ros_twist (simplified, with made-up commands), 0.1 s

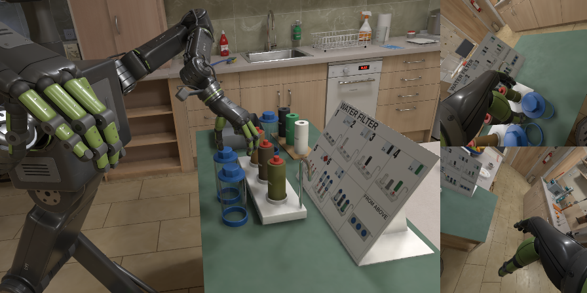R 309 -384 462, 0 0 -100, 100 0 0, 96, tips 15 -12 123, 21 106 124, 4 106 125, -13 107 122, -28 104 102. L 406 107 228, 1 0 -100, -96 26 -1, 71, tips 15 -4 124, 24 -89 125, 6 -90 126, -10 -40 65, -22 -39 59. Base. Camera 543 -652 595, -21 88 -42, 98 19 -9

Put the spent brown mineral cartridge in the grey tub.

right_twist: {linear: {x: 0.000, y: 0.000, z: 0.000}, angular: {x: 0.00, y: 0.00, z: 0.00}}
right_gripper: {position: 0.096}
right_thumb: {thumb_x: 0.000, thumb_y: 0.000, thumb_z: 0.000}
right_index: {index_x: 0.000, index_y: 0.000, index_z: 0.000}
right_middle: {middle_x: 0.000, middle_y: 0.000, middle_z: 0.000}
right_ring: {ring_x: 0.000, ring_y: 0.000, ring_z: 0.000}
right_little: {little_x: 0.000, little_y: 0.000, little_z: 0.000}
left_twist: {linear: {x: 0.209, y: 0.106, z: 0.023}, angular: {x: -0.06, y: 0.07, z: 0.27}}
left_gripper: {position: 0.071}
left_thumb: {thumb_x: 0.000, thumb_y: 0.000, thumb_z: 0.000}
left_index: {index_x: 0.000, index_y: 0.000, index_z: 0.000}
left_middle: {middle_x: 0.000, middle_y: 0.000, middle_z: 0.000}
left_ring: {ring_x: 0.000, ring_y: 0.000, ring_z: 0.000}
left_little: {little_x: 0.000, little_y: 0.000, little_z: 0.000}
cmd_vel: {linear: {x: 0.000, y: 0.000}, angular: {z: 0.00}}
